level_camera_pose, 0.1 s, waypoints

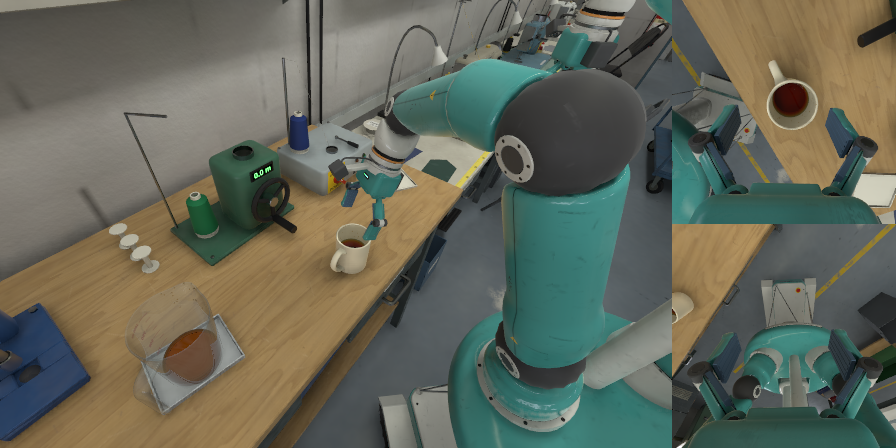R 430 238 583, 0 100 0, 99 0 11, 96. L 62 434 455, -28 95 -12, -39 0 92, 94. Camera 589, 3 70 72, 100 -4 0
R607560396500600500599500511096 L516609364472595488461500592094

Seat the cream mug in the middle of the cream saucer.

L520613370471595488463500593096
